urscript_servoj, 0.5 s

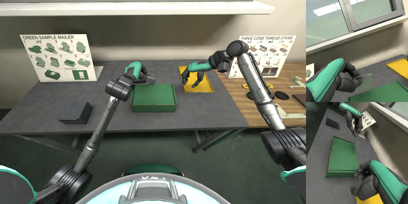R joints 40 37 -18 99 70 -87 -29, 517 -188 942, -4 4 -100, 52 85 2, 28, tips 15 25 124, 21 68 125, 4 68 125, -12 69 122, -27 71 109. L joints 15 10 -26 124 -8 -58 41, 537 38 980, 53 -35 -77, -84 -11 -53, 0, tips 16 -41 124, 20 -51 124, 5 -51 123, -12 -50 120, -27 -52 109. Torso joints 262. Base. Head 0 47. Camera 124 0 1307, 60 0 -80, 0 -100 0
servoj([0.6990, 0.6377, -0.3183, 1.7204, 1.2252, -1.5259, -0.5146]) # right
rq_move(181) # right
set_thumb([0.015, 0.025, 0.124]) # right
set_index([0.021, 0.068, 0.125]) # right
set_middle([0.004, 0.068, 0.125]) # right
set_ring([-0.012, 0.069, 0.122]) # right
set_little([-0.027, 0.071, 0.109]) # right
servoj([0.2568, 0.1711, -0.4487, 2.1624, -0.1475, -1.0041, 0.7231]) # left
rq_move(255) # left
set_thumb([0.016, -0.041, 0.124]) # left
set_index([0.020, -0.051, 0.124]) # left
set_middle([0.005, -0.051, 0.123]) # left
set_ring([-0.012, -0.050, 0.120]) # left
set_little([-0.027, -0.052, 0.109]) # left
set_torso([0.262])
set_base([0.000, 0.000, 0.0000])
set_head([0.0000, 0.8189])

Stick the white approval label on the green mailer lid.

servoj([0.7659, 0.5927, -0.3552, 1.6377, 1.2160, -1.5261, -0.5571]) # right
set_thumb([0.015, 0.026, 0.124]) # right
servoj([0.2608, 0.1450, -0.6022, 2.0928, -0.4533, -0.9655, 1.0107]) # left
set_thumb([0.017, -0.051, 0.121]) # left
set_index([0.020, -0.043, 0.120]) # left
set_middle([0.005, -0.049, 0.122]) # left
set_ring([-0.012, -0.051, 0.121]) # left
set_little([-0.027, -0.051, 0.109]) # left
set_base([0.000, 0.000, 0.0001])
set_head([-0.0004, 0.8176])
